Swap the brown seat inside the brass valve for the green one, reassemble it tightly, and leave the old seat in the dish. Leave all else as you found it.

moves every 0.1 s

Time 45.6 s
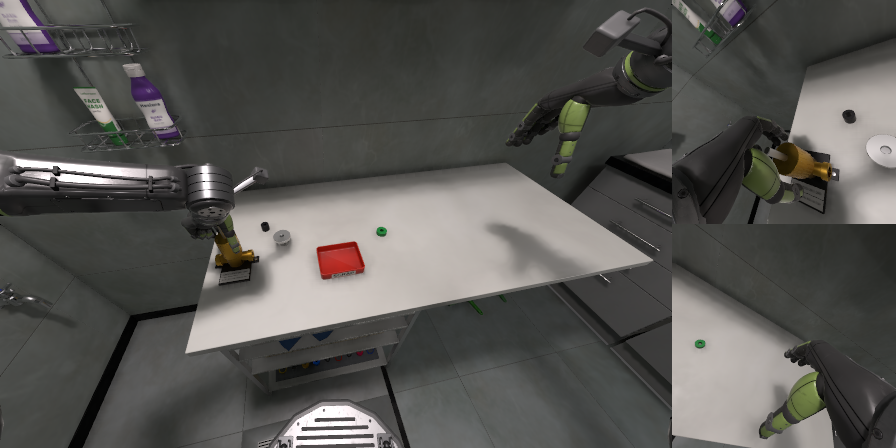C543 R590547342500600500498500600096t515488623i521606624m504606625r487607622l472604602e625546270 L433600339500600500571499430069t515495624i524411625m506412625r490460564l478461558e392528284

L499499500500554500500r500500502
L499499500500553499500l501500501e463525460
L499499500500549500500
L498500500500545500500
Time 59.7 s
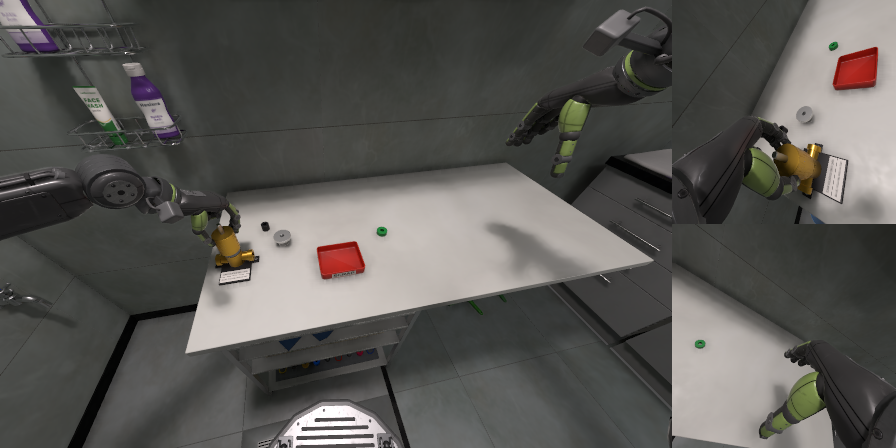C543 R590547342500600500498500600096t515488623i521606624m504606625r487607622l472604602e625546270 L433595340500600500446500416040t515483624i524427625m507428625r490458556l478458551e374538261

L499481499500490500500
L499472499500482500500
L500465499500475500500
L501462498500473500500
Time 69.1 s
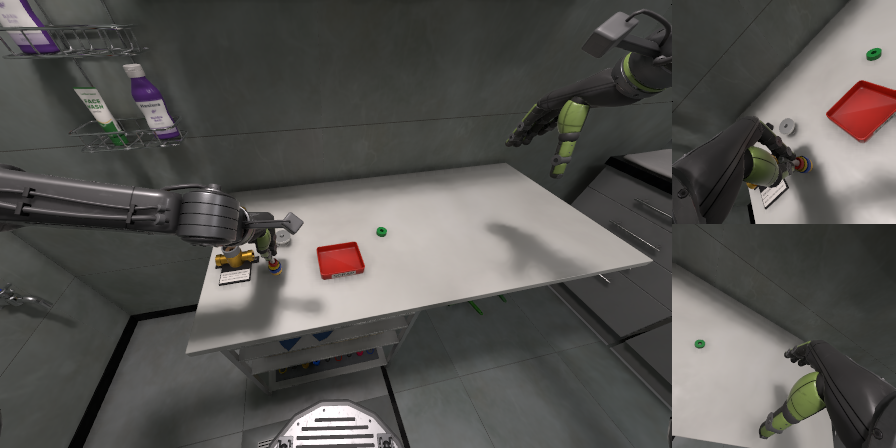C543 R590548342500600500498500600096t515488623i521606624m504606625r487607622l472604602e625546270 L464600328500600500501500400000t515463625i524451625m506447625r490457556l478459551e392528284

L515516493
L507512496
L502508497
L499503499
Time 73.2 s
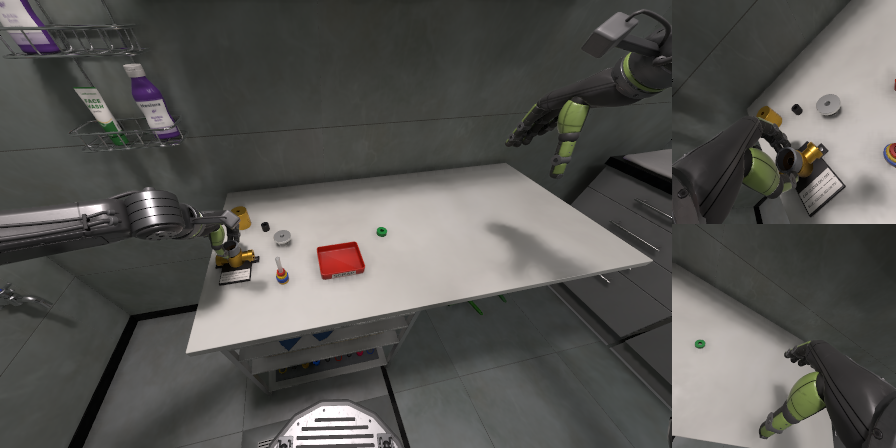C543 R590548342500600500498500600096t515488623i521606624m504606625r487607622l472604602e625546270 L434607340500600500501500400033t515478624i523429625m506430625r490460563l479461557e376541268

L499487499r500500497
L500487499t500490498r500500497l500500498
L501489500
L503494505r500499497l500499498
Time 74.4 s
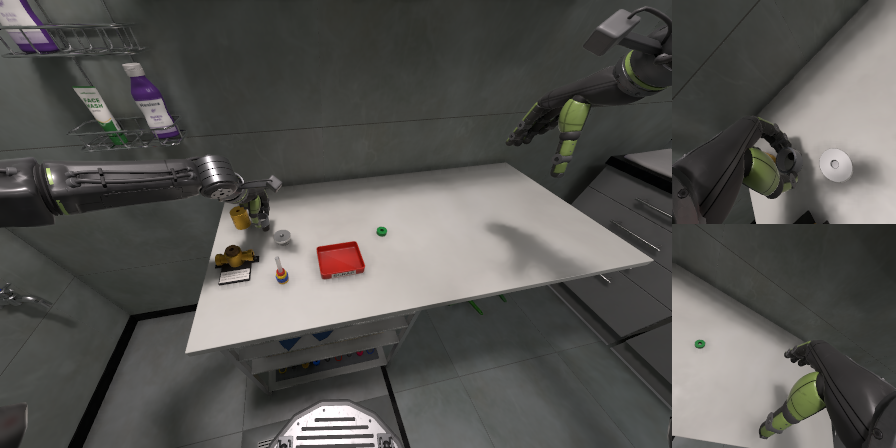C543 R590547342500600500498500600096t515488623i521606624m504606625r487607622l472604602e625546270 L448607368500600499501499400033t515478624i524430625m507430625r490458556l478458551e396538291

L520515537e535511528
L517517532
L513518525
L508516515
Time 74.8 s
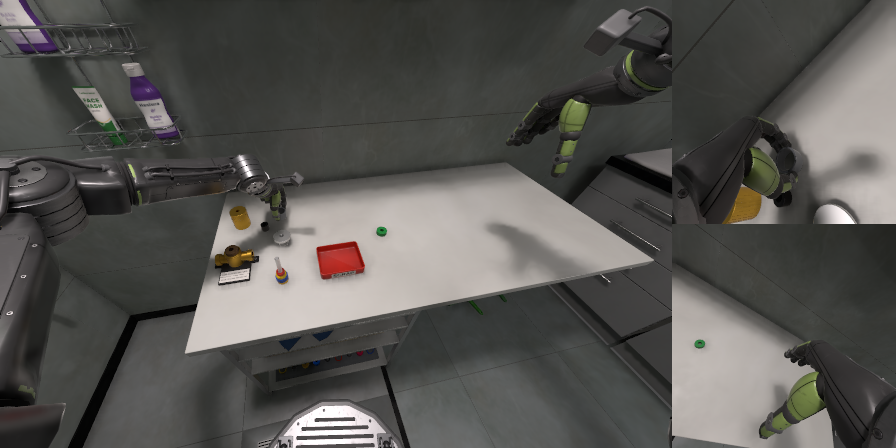C543 R590547342500600500498500600096t515488623i521606624m504606625r487607622l472604602e624546269 L456613381500600499501499400033t515478624i524430625m507430625r490458556l478458551e409543301

L503513507
L500508502
L499504500
L499501499
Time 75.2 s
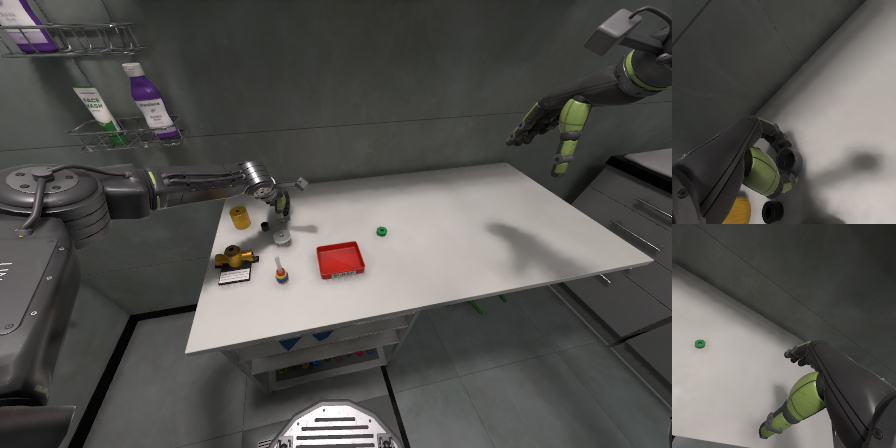C543 R590547342500600500498500600096t515488623i521606624m504606625r487607622l472604602e625546269 L458619384500600500501500400033t515478624i524430625m507430625r490458556l478458551e412547303

L499500499
hold
hold
L499499499500498500500t501495499i499503499m500503499
L499499499500496500500t500499500i500500501m500501500
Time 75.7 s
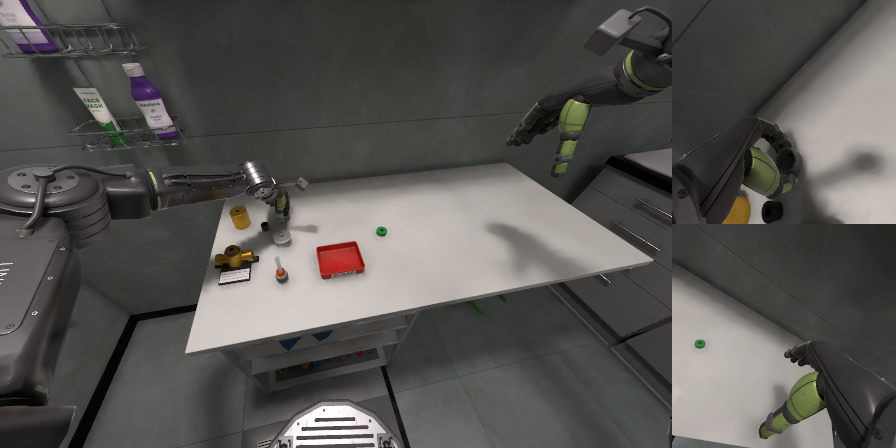C543 R590547342500600500498500600096t515488623i521606624m504606625r487607622l472604602e625546270 L457619384500600500503500400034t515479624i524430625m507430625r490458556l478458551e412547303

L499498499500496500500t500502500i500498500m500498500
L499497499t500504500i500496500m500495500
L499493499t500510500i500489500m500488500r500501502l500501501
L499488499t500508500r500503503l501503503
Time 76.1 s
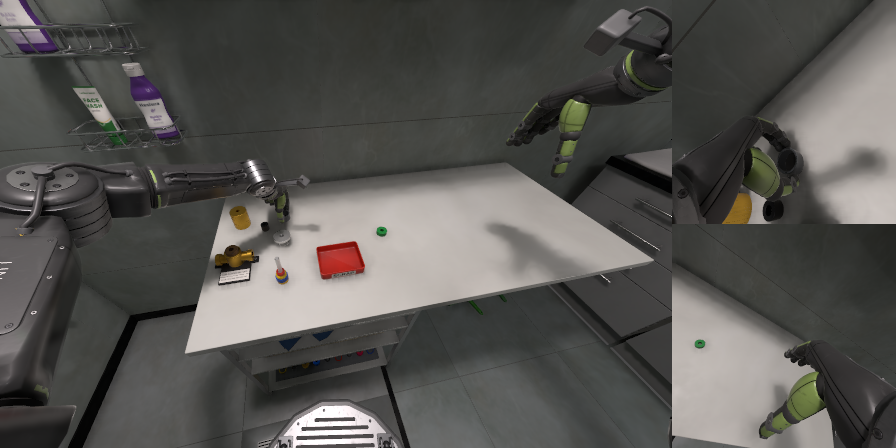C543 R590547342500600500498500600096t515488623i521606624m504606625r487607622l472604602e625546269 L457618384500600500506500400044t515483624i524425625m507424625r490458556l478458551e412546303

L499486499m500494500r500501506l500502505
L500487499t500501500r500501504l500501503e502492500
L500491499r500500503l500500502
Lr500500502l501500502
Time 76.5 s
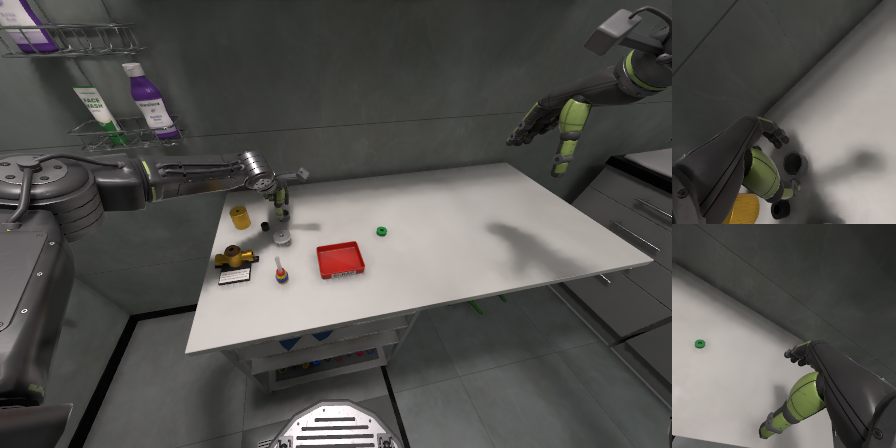C543 R590547342500600500498500600096t515488623i521606624m504606625r487607622l472604602e625546270 L458613384500600500506500400055t515488624i524418626m507418625r490460562l478461555e412543302

Lr500500502
Lr500500502
Lr500500502l500500502
Lr500500502
Lt500501500i499499500m499501500
Lt500506501i498493501m499512495
Lt500514501i495484501m498530479
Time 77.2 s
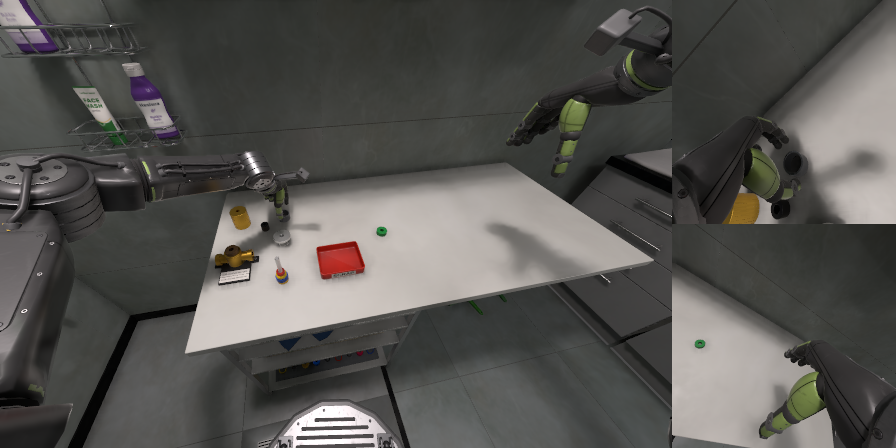C543 R590547342500600500498500600096t515488623i521606624m504606625r487607622l472604602e625546270 L458613384500600500506500400056t515490624i523416626m506422624r490460566l478461559e412543302

Lt500520499i494480498m500534462
Lt501518498i494485497m501523458l500500501
Li496492497
Lm500502488
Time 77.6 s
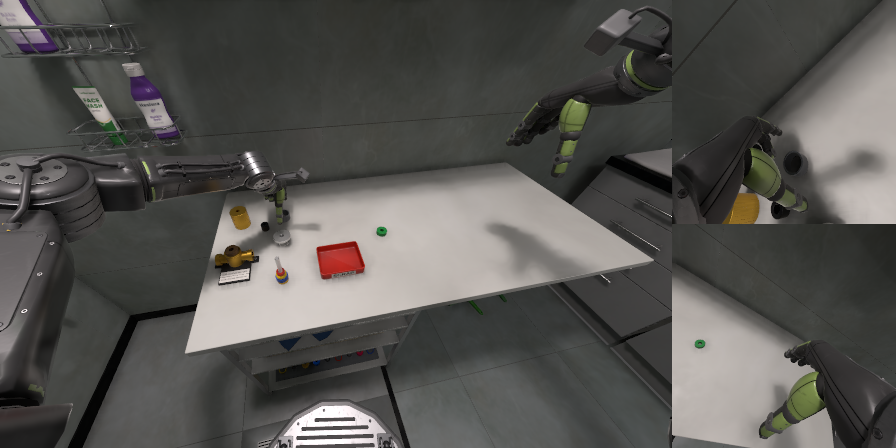C543 R590547342500600500498500600096t515488623i521606624m504606625r487607622l472604602e625546270 L458613384500600500506500400071t515511623i516394624m506456579r490460566l478461559e412543302

Lt500501500m500501495
hold
L497499496t499488501i499511500
L494498490t500487501
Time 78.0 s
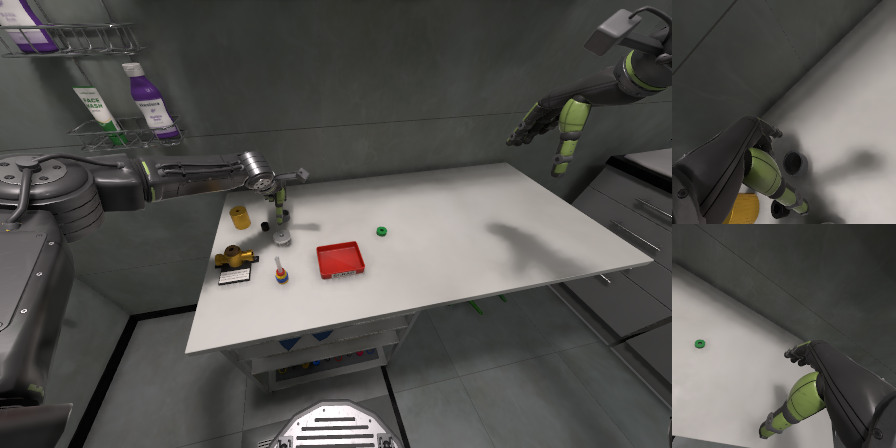C543 R590547342500600500498500600096t515488623i521606624m504606625r487607622l472604602e625546269 L458613384500600500506500400069t515512623i516399625m506457574r490460566l478461560e411543302

L489495481t500487501i500510499
L483492471500501500500t500491497i500510488
L478492463t500489491i501512483
L476491458t501487483i501509485e466489473
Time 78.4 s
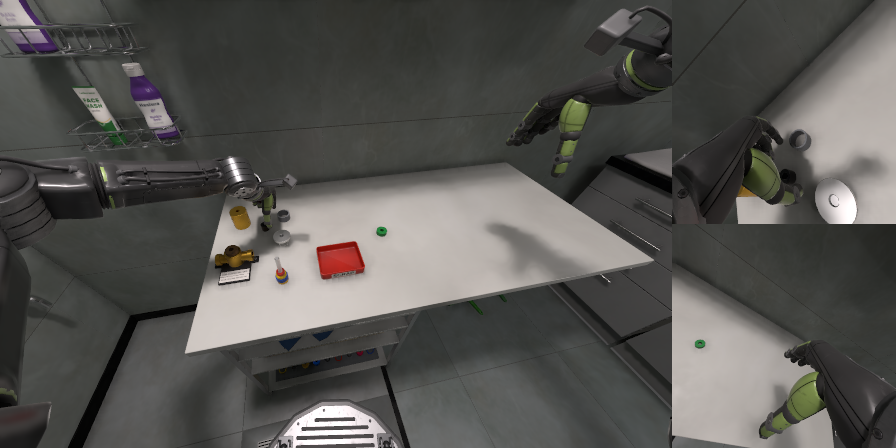C543 R590547342500600500498500600096t515488623i521606624m504606625r487607622l472604602e625546269 L451611372500600501505501400040t515493621i515419615m506457574r490460566l478461560e400540295

L476491457499501500500
L476491457499502500500t500497492i500501498
L476492457t499500500i500501499
L477493458t500496500i501506498m500500498r500499498l501500498
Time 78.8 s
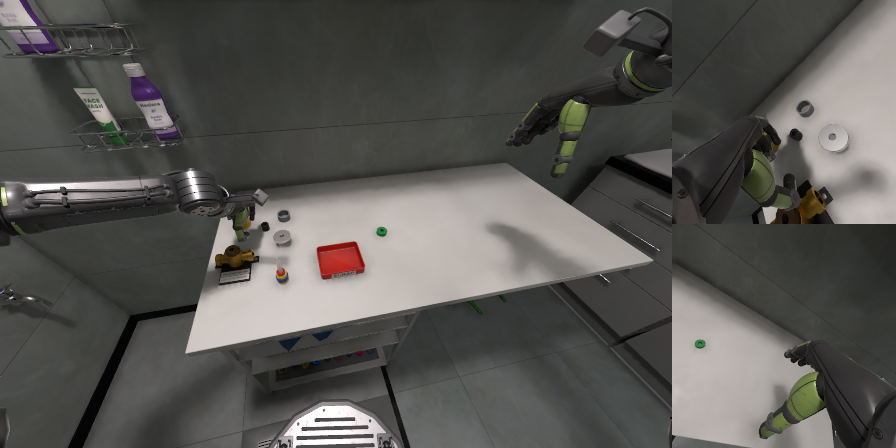C543 R590547342500600500498500600096t515488623i521606624m504606625r487607622l472604602e625546270 L440607354500600501503501400030t516485608i516423608m506457574r490460566l478461560e385538280

L479498463499501500500t500499499i500500499m500500501r500500501l501500500e476502467
L484506470499502500500i500499501m500500501r500500501
L490511481l500500501
L495513491
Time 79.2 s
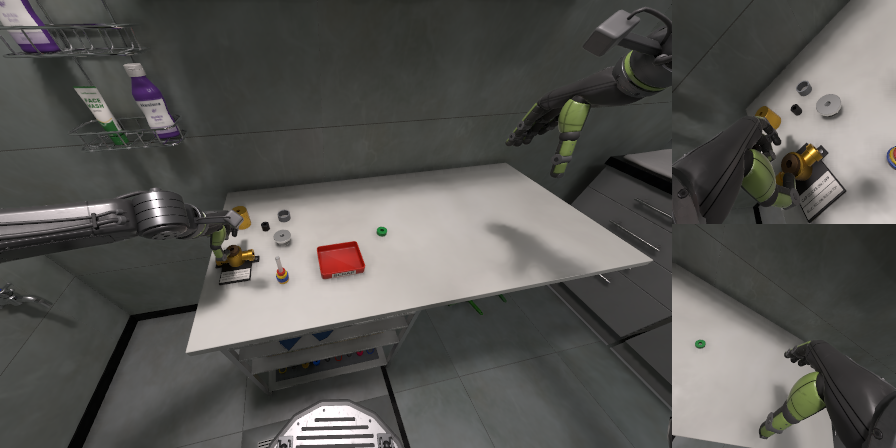C543 R590547342500600500498500600096t515488623i521606624m504606625r487607622l472604602e625546270 L434608342500600500502500400028t516483607i516423607m506457574r490460566l479461559e377541269

L498510496
hold
hold
hold
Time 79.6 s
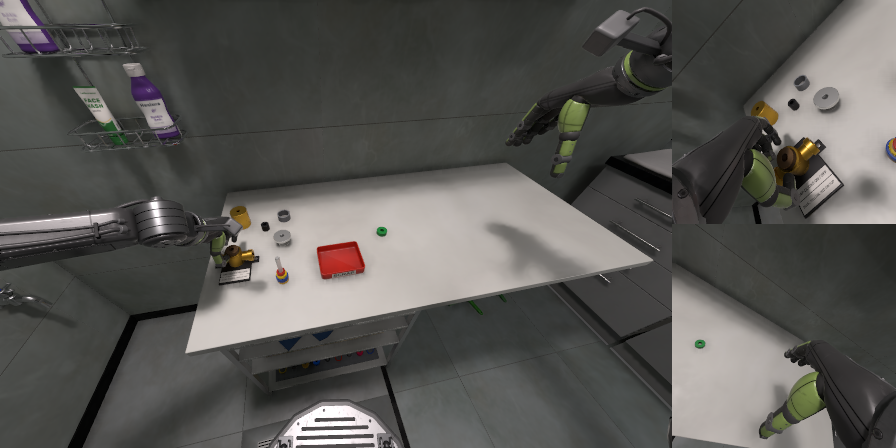C543 R590547342500600500498500600096t515488623i521606624m504606625r487607622l472604602e625546270 L433612340500600500502500400029t516484607i516423608m506457574r490460566l479461560e376542269

L500500500t501487499i501512500
L501501501
Lt501489499i501512499
L500500500t501498500
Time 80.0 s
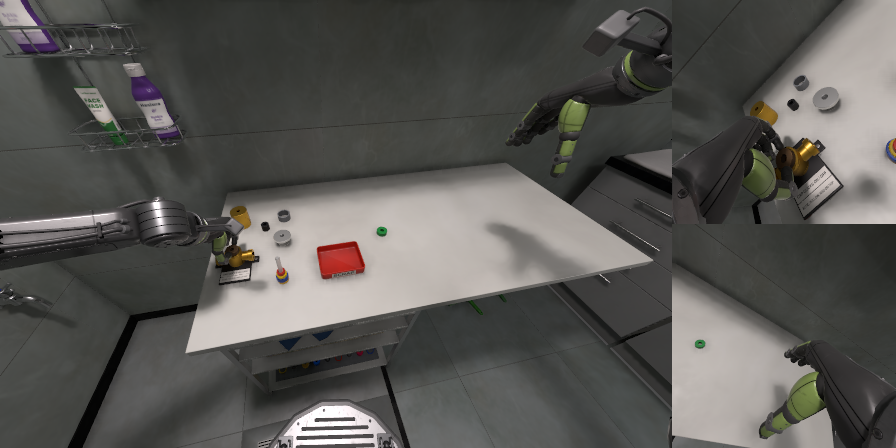C543 R590547342500600500498500600096t515488623i521606624m504606625r487607622l472604602e625546270 L433612341500600500502500400014t517474607i517433608m506457574r490460566l479461560e377542269

Lt500506499i500501499m500500499r500500499l500500499
Lm500500498r500500498l500500498
L500502499t499504499m500500497r500500497
L500503498t500499500i501504499l500500498
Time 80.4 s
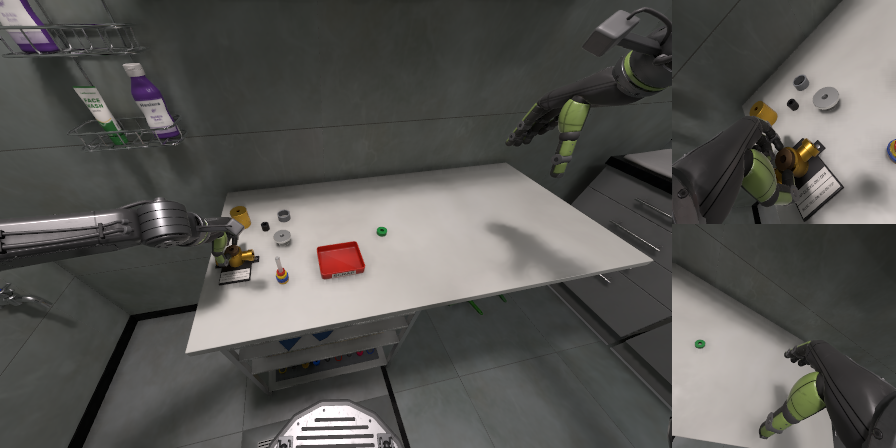C543 R590547342500600500498500600096t515488623i521606624m504606625r487607622l472604602e625546270 L433613341500600500502500400019t516480606i517434607m506457572r490460564l479461558e377542269

L500503498m500500498r500499498e498507499
L500504498e497510499
hold
hold
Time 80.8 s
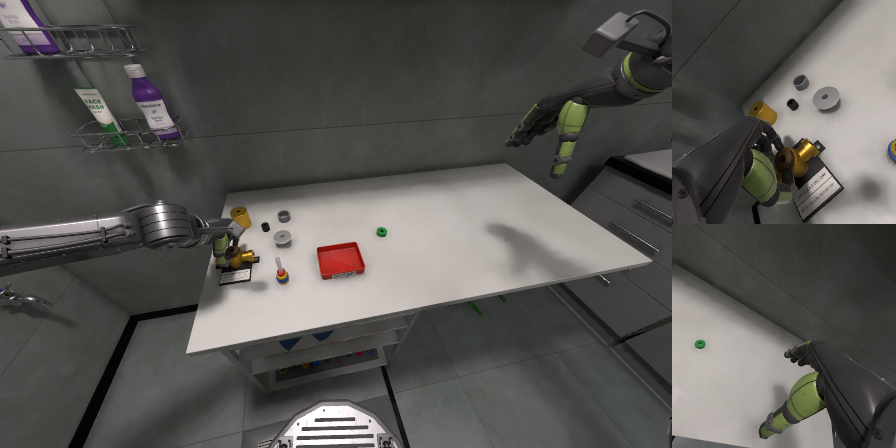C543 R590548342500600500498500600096t515488623i521606624m504606625r487607622l472604602e625546270 L433614341500600500502500400017t517478606i518435607m506457571r490459562l478461557e376545269

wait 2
L500502498t500498500i500504500
L500501498t500491498i501510497m500500499l501499499
L500501497500501500500t501491498m500500498r500500499
Lt501490497i502512496r500500498l500499498
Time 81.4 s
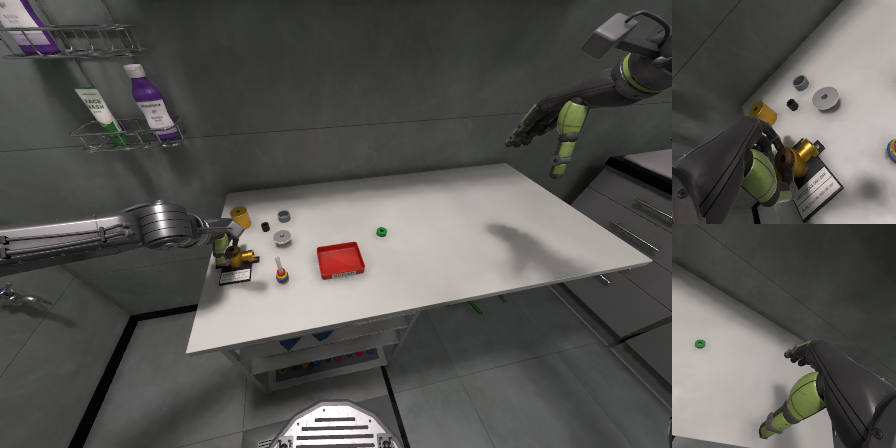C543 R590548342500600500498500600096t515488623i521606624m504606625r487607622l472604602e625546270 L433614341500600501501501400015t517476607i517435608m506457569r490459562l479460556e376545269

L500499498i502513494m500499498
L500497498t501490496i503514494
L500496498t501490495i503515493r499499499
L500495499
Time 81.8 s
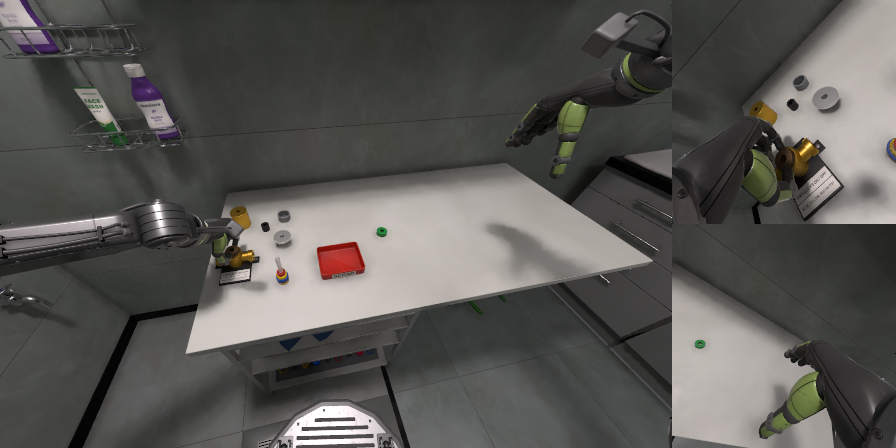C543 R590548342500600500498500600096t515488623i521606624m504606625r487607622l472604602e625546269 L433613340500600500501500400015t517475607i518434609m506456568r490459560l478460555e376545269

L500494499t500489495i502516492m500500499l500500499
L500492499
L500491499t500487494i503517491r500500499
L500490499
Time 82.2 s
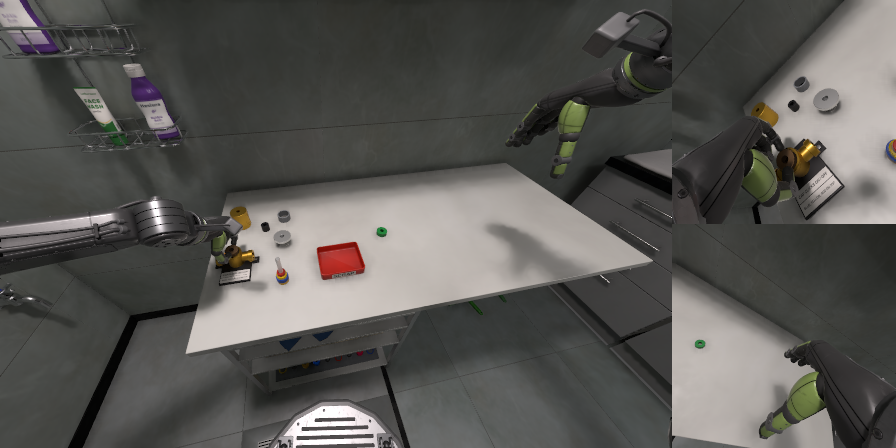C543 R590548342500600500498500600096t515488623i521606624m504606625r487607622l472604602e625546269 L433612340500600500501500400015t517475608i518435609m506456567r490458559l478460554e376544268

L500489499t501486492i504518489m500500499r500500499l501500499
L500490499
L500493499t500484492i502518489m500500498r500499499
Lt501486494i500511495r500499498l500499499
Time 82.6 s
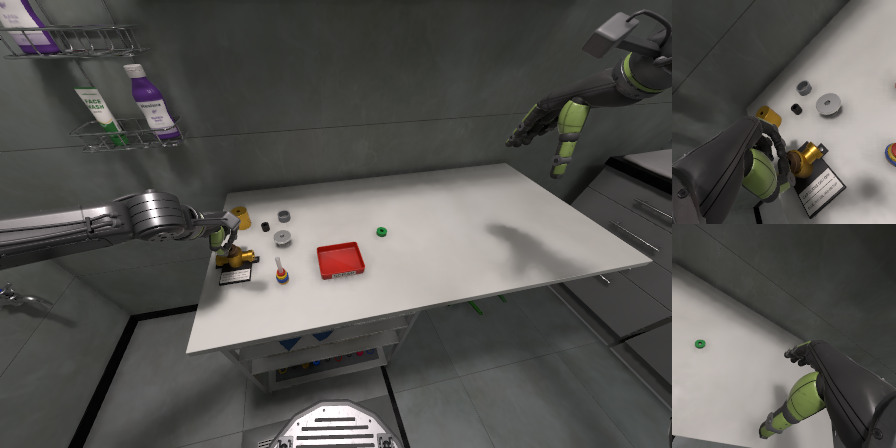C543 R590548342500600500498500600096t515488623i521606624m504606625r487607622l472604602e625546270 L433608341500600500501500400000t518463602i521451600m506456565r490458558l479460553e376543268

Lt501492499i499502502m500500498
Lt500504503i497489507m500499507r500501505l500501506
Li497489505l500502504
Lt500506503m500501507r500501504l500501503
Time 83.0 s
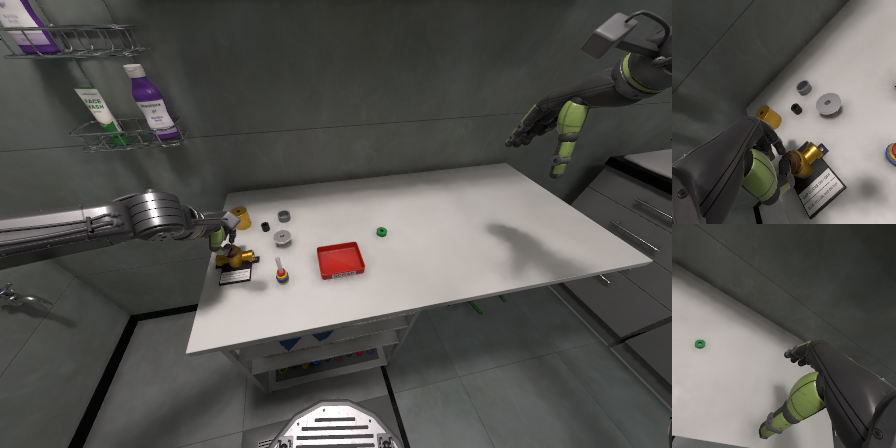C543 R590548342500600500498500600096t515488623i521606624m504606625r487607622l472604602e625546270 L433608341500600500501500400002t517465605i518441607m506455571r490459562l478461557e376543268

Lt500506502i499494501m500501504r500500502l500500502
L500496499t499515502i498485500r500500502
L500493499t497517502i497483501
L500491499t498513502r500500502l501500501
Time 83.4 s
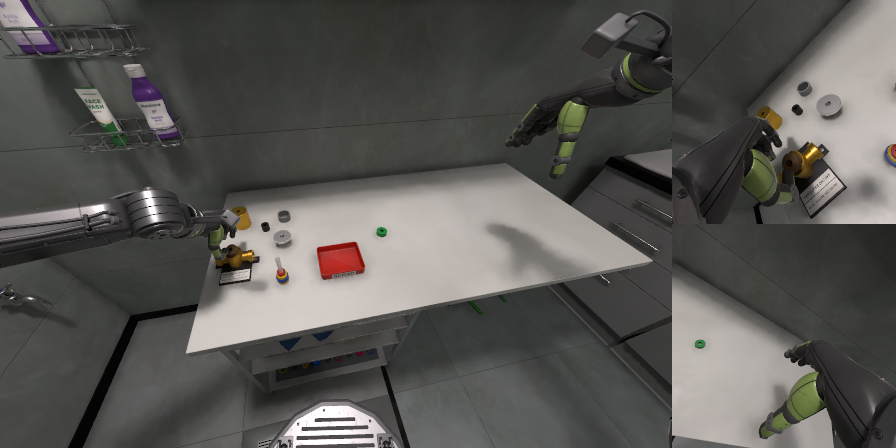C543 R590548342500600500498500600096t515488623i521606624m504606625r487607622l472604602e625546270 L433607341500600500501500400022t516479607i516427608m506456574r490459564l478460558e376543268

L499491499t499507501r500501501
L499494499i500498500r500501501
L500497499r500501501l500500501
hold
hold
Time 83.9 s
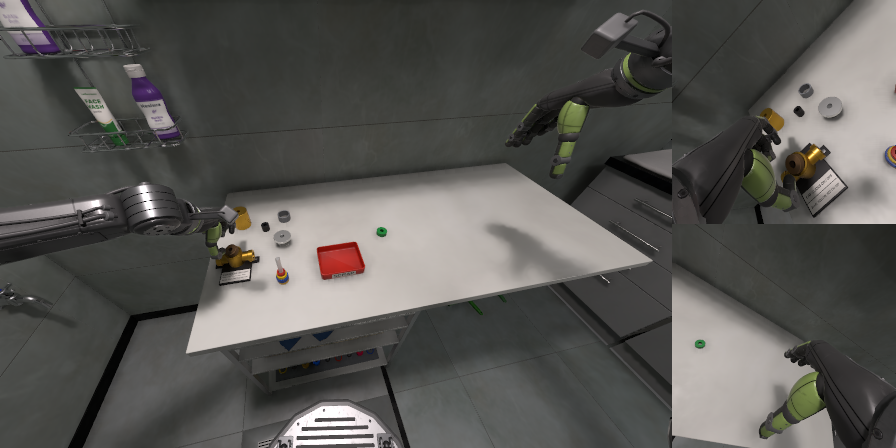C543 R590548342500600500498500600096t515488623i521606624m504606625r487607622l472604602e625546270 L433605341500600500501500400031t515485608i516421609m506456574r490460566l478461560e375542267

hold
Lt501501502i500498504m500500503
Lt502506510i501490512m499497518
Lt502515515i502481515m499481539
Lt497523512i504481511m500449546
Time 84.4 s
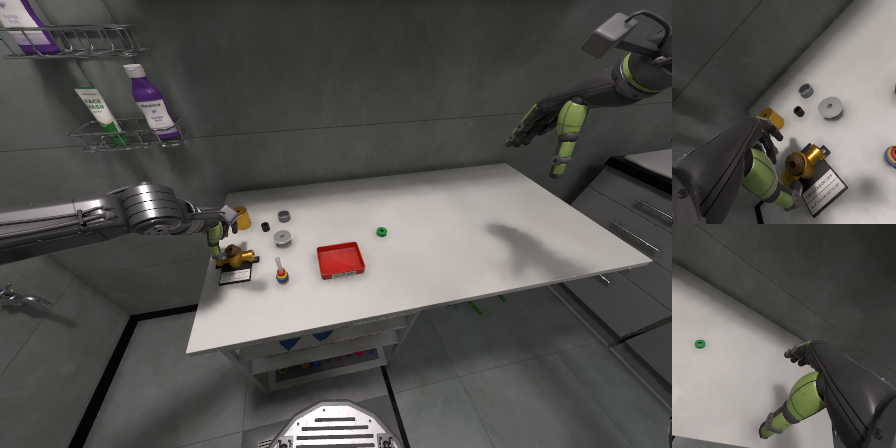C543 R590548342500600500498500600096t515488623i521606624m504606625r487607622l472604602e625546270 L433605341500600500501500400046t517492618i516409621m505453594r490460566l478461560e375542267

Lt500520505i506488504m501447532
Lt499511500i505494500m501464512
Lt500504499i504496499m501480500
hold
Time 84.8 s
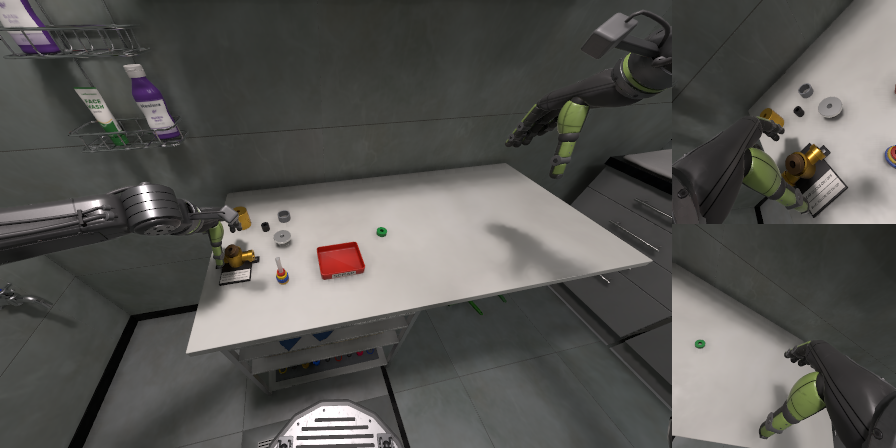C543 R590548342500600500498500600096t515488623i521606624m504606625r487607622l472604602e625546270 L433605341500600500501500400096t516512623i523395624m506398626r490460566l478461560e375542267

L500499499500499500500t499497501i501503501m500501499
L500499499500495500500t499485501i500516501m500511499
L500499499500489500500t500485501m500511500
L500499498500481500500t500488500i500512500m500512500
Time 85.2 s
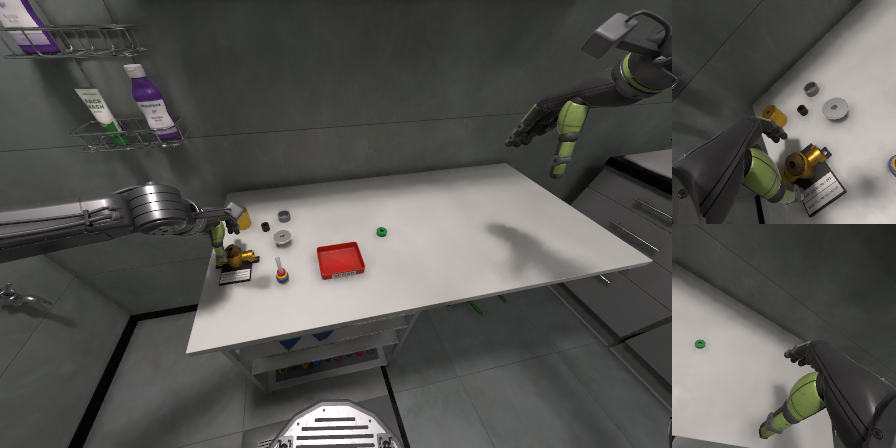C543 R590548342500600500498500600096t515488623i521606624m504606625r487607622l472604602e625546270 L434605341500600500513500401075t515498625i523410625m506406625r490460566l478461560e376542269

L500499498500474500500t500490500i500511500m500512500
L500499498501470500500t500489500i500511500m500512500e517492523
L500499498501470501500t500494500i500505500m500505500
L499499498500471501500t500496500i500503500m500505500
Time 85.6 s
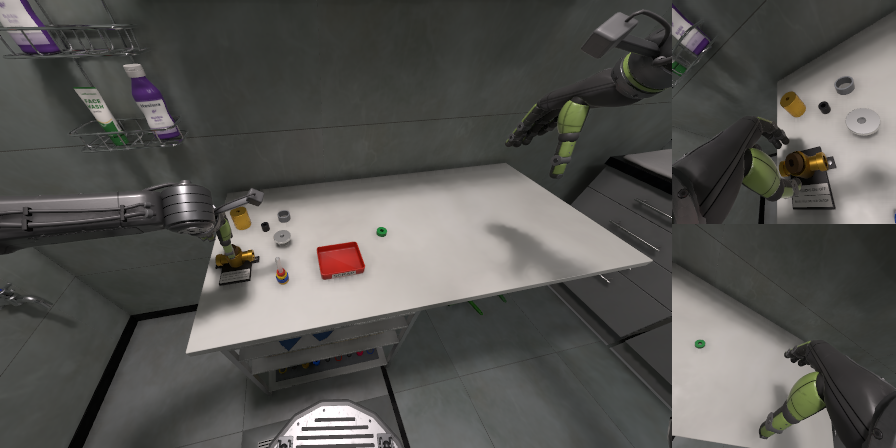C543 R590548342500600500498500600096t515488623i521606624m504606625r487607622l472604602e625546270 L433605340500600500554501416054t515488625i523420625m506418625r490460566l478461560e383539278

L500500498500471500500t500501500i500501500m500501500
L500504498500478500500t500491499i500506499m500505499r500500499l501500499e516499518
L500507499500486500500t500499500i500501500m500501500r500499500l501500500e511499512
L499508499500493500500t501488499i500506500m500507499r500500498l500500499
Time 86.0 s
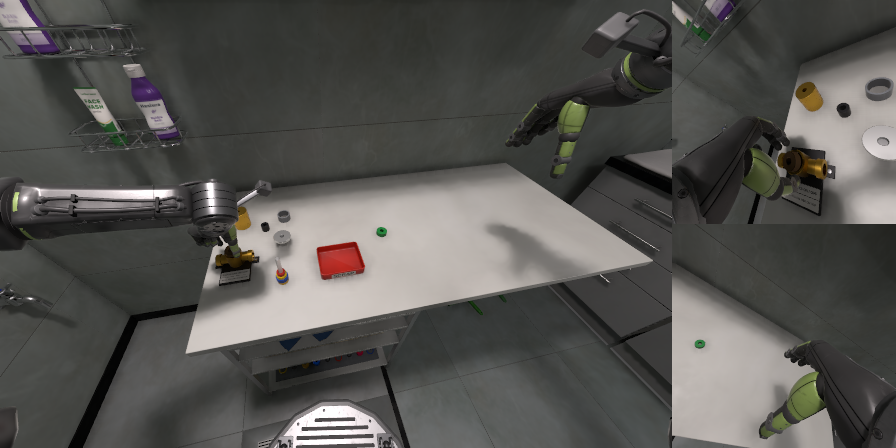C543 R590548342500600500498500600096t515488623i521606624m504606625r487607622l472604602e625546270 L433607339500600500576500435046t515484624i523423625m506422625r490460566l479461559e389539285

L499507499t500502500i500498500m500499500r500500501l500501500
L499504499i500498500
Lm500497501r500500501l500500501
hold
L500499499
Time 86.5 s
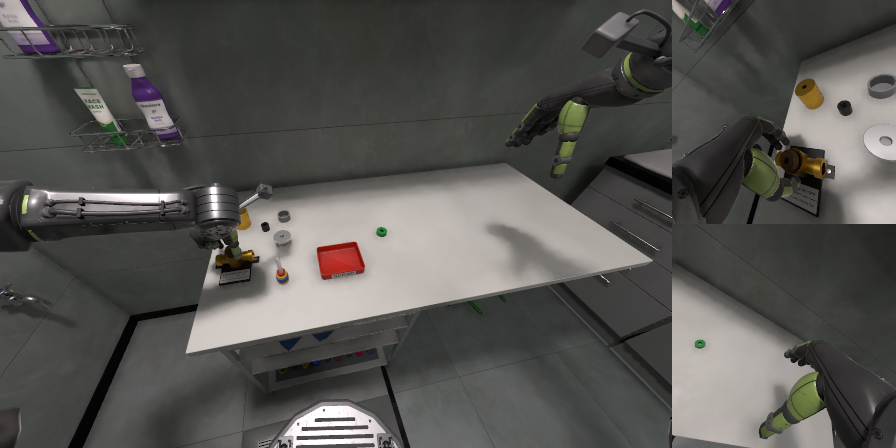C543 R590548342500600500498500600096t515488623i521606624m504606625r487607622l472604602e625546270 L433609339499600500577500436049t515485624i524422625m506421625r490460566l478461560e390540286

Lt500496500i500503500m500504500
Lt500487500i500512500m500512500
Lm500512500
Lt500489500i500512500m500512500
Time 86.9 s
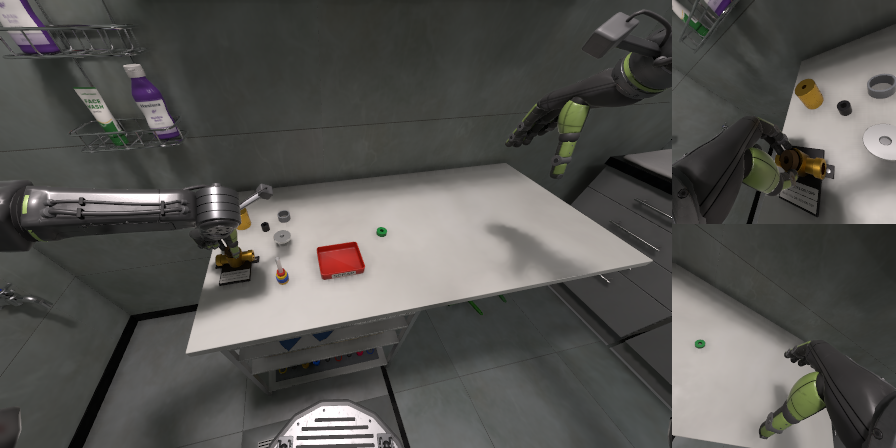C543 R590548342500600500498500600096t515488623i521606624m504606625r487607622l472604602e625546270 L433609339500600500577500436029t515475624i524431625m506431626r490460566l478461560e390540286

Lt500497500i500505500m500506500
Lt500498499i500501499m500502499
Lt501489497i499503498m500504497r500500498l501500498
Lt502481494i499507497m500508496r500500497l501500497
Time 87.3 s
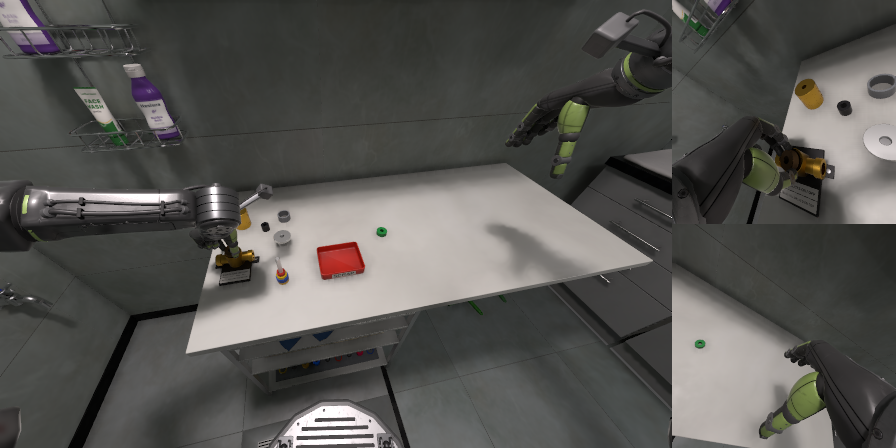C543 R590548342500600500498500600096t515488623i521606624m504606625r487607622l472604602e625546270 L433609339500600500577500436025t515473624i524433625m506434625r490460565l479461559e390540286

Lt502479494i499509498m500510496r500500497
Li499510498m499511496r500500497l501500497
Lr500500497
Lr500500497l501500498
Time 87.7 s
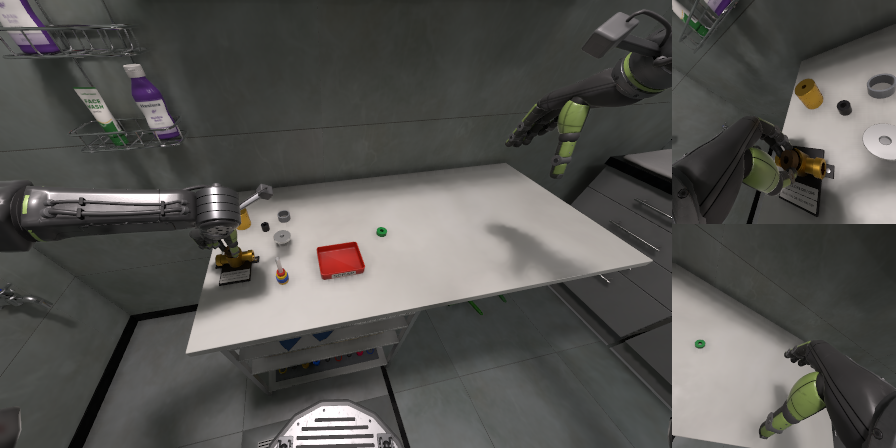C543 R590548342500600500498500600096t515488623i521606624m504606625r487607622l472604602e625546270 L433609339500600500577500436023t515472624i524434625m505434625r490460561l479461555e390540286

Li498510497r500500497l500500498
hold
Lr500499497l500500498
Lt502478493i498511497l500499498
L499500499t504466486i498517494m500517493
Lt505462482i497520493m500519491r499499499
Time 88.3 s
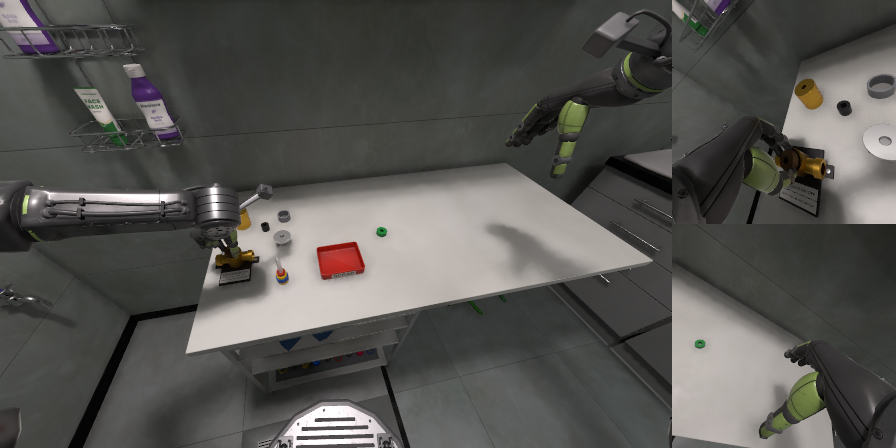C543 R590548342500600500498500600096t515488623i521606624m504606625r487607622l472604602e625546270 L433609339500600500577500436022t515472624i524435625m506435625r490459558l479460552e389540286

Lt505461482i497521493m500520491l500499499
Lr500499499
L499498499t504464484i498520493m499519492r500499499l500499499
L499496499t504466486i498518494m499518493
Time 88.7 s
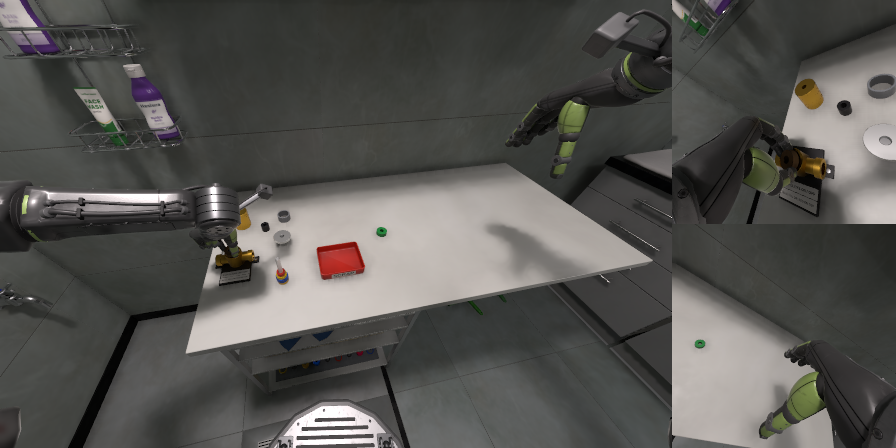C543 R590548342500600500498500600096t515488623i521606624m504606625r487607622l472604602e625546270 L433609339500600500577500436022t515472624i525435625m506435625r490458556l478459551e389540286

L500495499t503469487i497516494m499516493r500499499
L500494499t503472489i497515495m499515493r500499499
L500492499t503474491i497513496m499514494
L500493499t503475492m500513495
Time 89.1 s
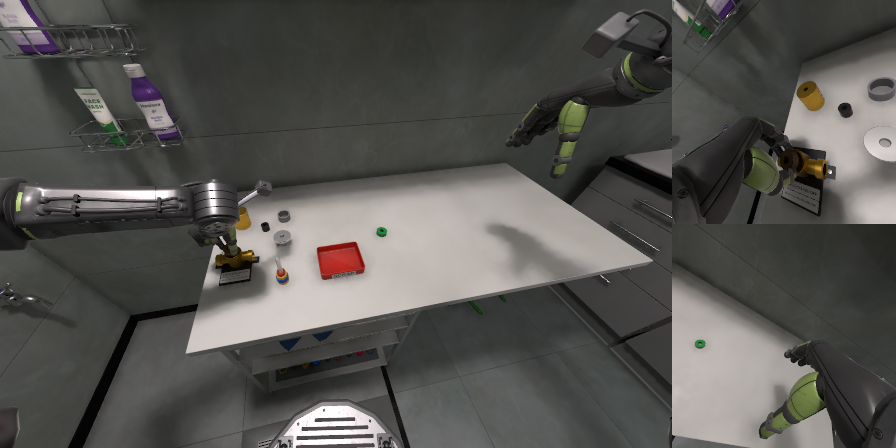C543 R590548342500600500498500600096t515488623i521606624m504606625r487607622l472604602e625546269 L433607339500600500577500436022t515472624i524435625m505435625r490457556l478458551e389539286

L499495499t503476492m500512495
L499495500t503476492i498512496
L499493499
L500491499t503475491i498513496
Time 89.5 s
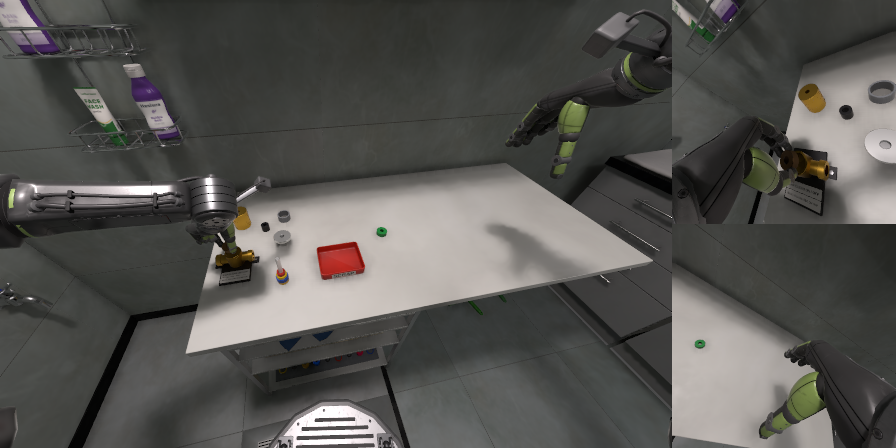C543 R590548342500600500498500600096t515488623i521606624m504606625r487607622l472604602e625546270 L433604339500600500577500436023t515473624i524435625m506435625r490457556l478458551e389538285

L500493499t503474491m500513495
Lt503473490
hold
hold
L505498499500503500500t502475492
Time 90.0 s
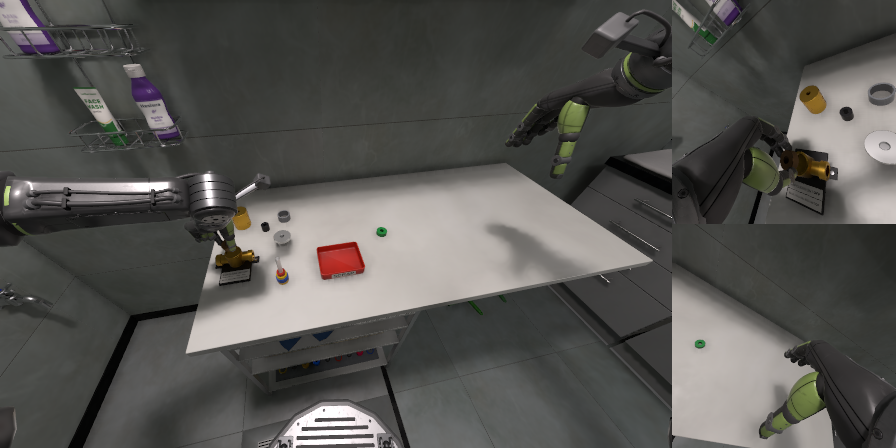C543 R590548342500600500498500600096t515488623i521606624m504606625r487607622l472604602e625546270 L433603339500600500577500436023t515472624i524435625m506435626r490457556l478458551e389538285

L512496499500508500500t502478493i498512496m500511495
L521493499500515500500t502480494i499511497m500510496
L529492499500521500500t502482494i499510497m500509496e504494503
L534490499500525499500t502483495i499509498m500508497e507492504
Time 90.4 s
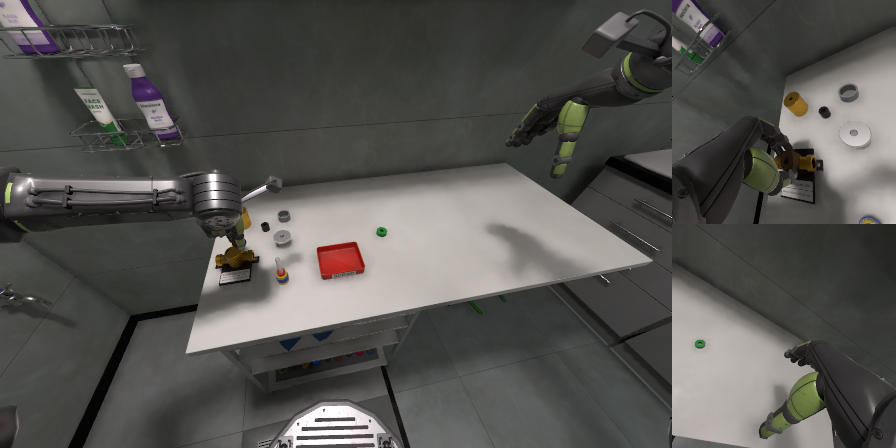C543 R590548342500600500498500600096t515488623i521606624m504606625r487607622l472604602e625546270 L442601339499600500561500421023t515473624i524435625m506435625r490457556l478458551e391536286

L537490498500526499500i498508498e507492504
L537489498500527500500t501484496
L537490498500527500500t501485496m500508497
L537492499500527499500m500507497
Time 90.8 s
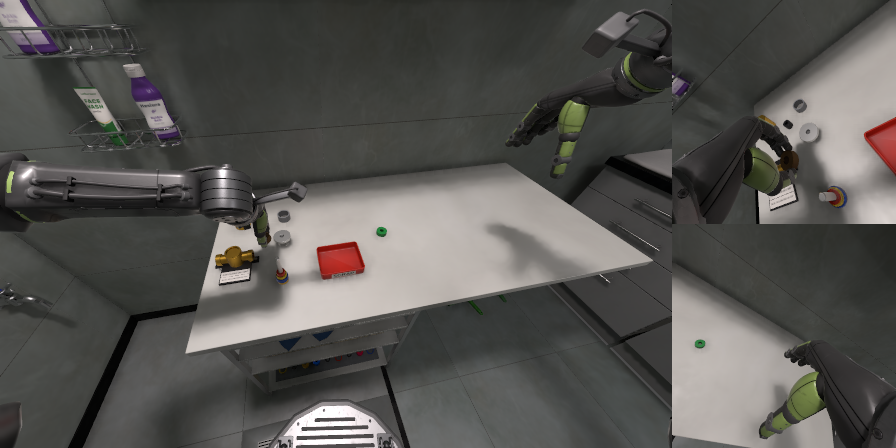C543 R590548342500600500498500600096t515488623i521606624m504606625r487607622l472604602e625546270 L459597339499600500525500403024t515473624i524435625m506435625r490457556l478458551e394533289

L537497499500527499500i499507498
L536503499500527500500e510501509
L535508499500527500500e511503510
L535512499500526499500e511507511
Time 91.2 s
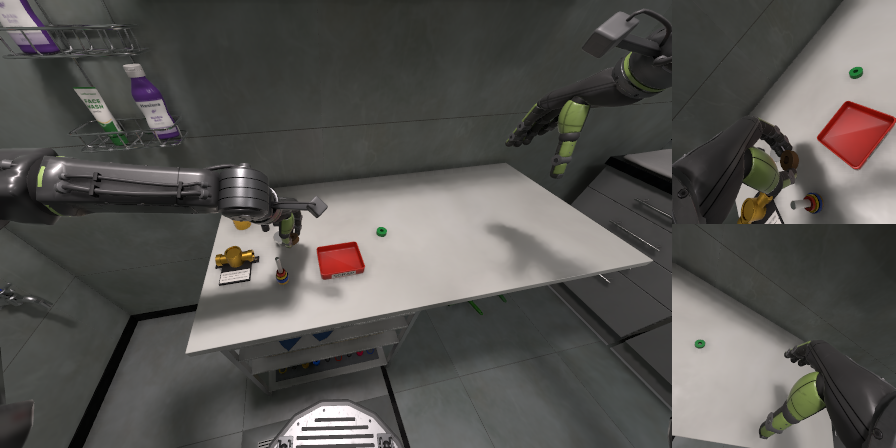C543 R590548342500600500498500600096t515488623i521606624m504606625r487607622l472604602e625546270 L474597339499600500488500401024t515473624i524435625m506435625r490457556l478458551e399534293

L535514499500526499500e512509512
L534515499500527499500m500507498e513510512
L534515498500527499500
L532514498500525499500
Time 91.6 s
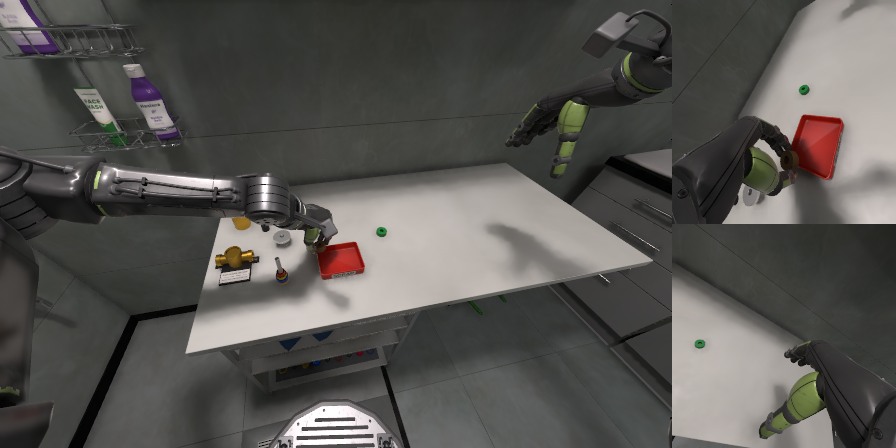C543 R590548342500600500498500600096t515488623i521606624m504606625r487607622l472604602e625546270 L491605339500600500445499416024t515473624i524435625m506434626r490457556l478458551e406538298

L529512499501523499500
L522509499501517500500
L514505499500511500500
L506502499500505499500
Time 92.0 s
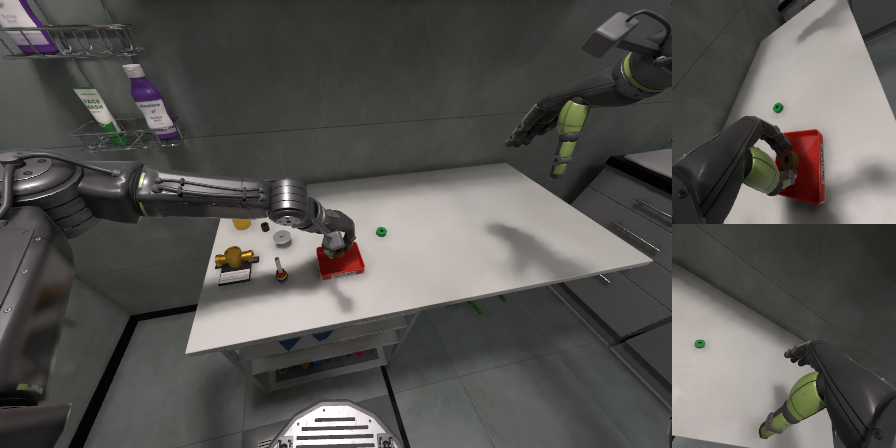C543 R590548342500600500498500600096t515488623i521606624m504606625r487607622l472604602e624546269 L501609339499600500426500433024t515473624i524434625m506434626r490457556l478458551e412542302

hold
hold
hold
hold
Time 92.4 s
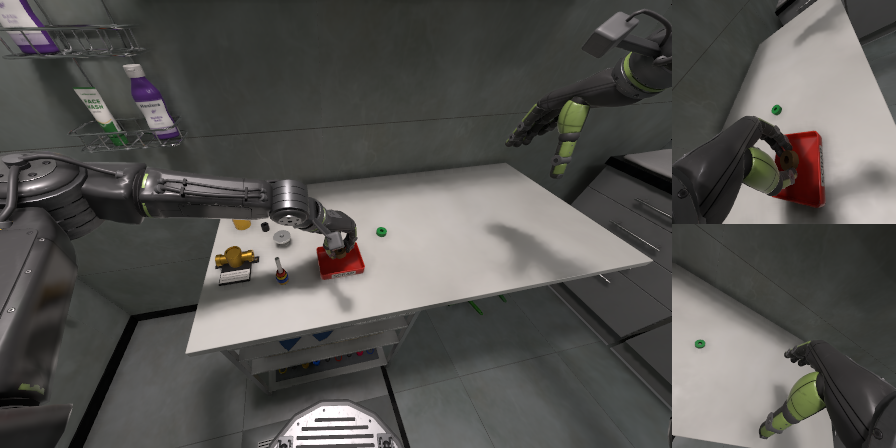C543 R590548342500600500498500600096t515488623i521606624m504606625r487607622l472604602e625546270 L502609339500600500424500435024t515473624i524434625m506434626r490457556l478458551e412542303

L499503499t502487497
L499507499
L499513499t502488497
L498516499i499506498m500506498e502506502
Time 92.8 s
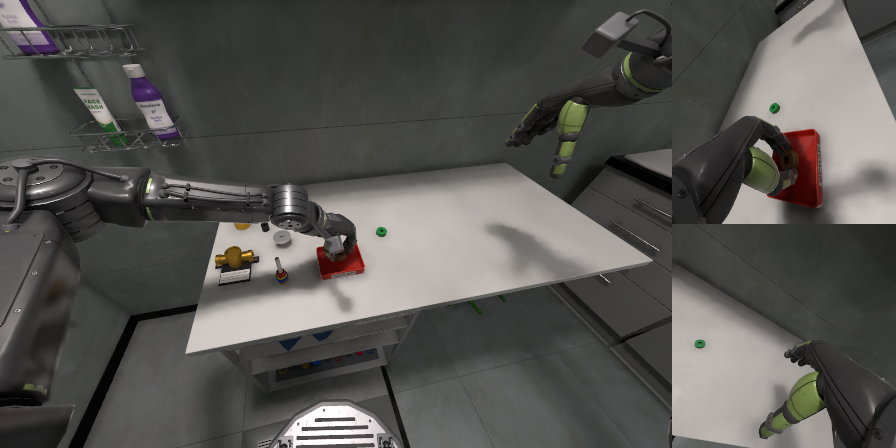C543 R590548342500600500498500600096t515488623i521606624m504606625r487607622l472604602e624546270 L502613339500600500424500435024t515474624i524435625m506435626r490457556l478458551e412544303

L498515499
L499512499
L499508499
L499504499
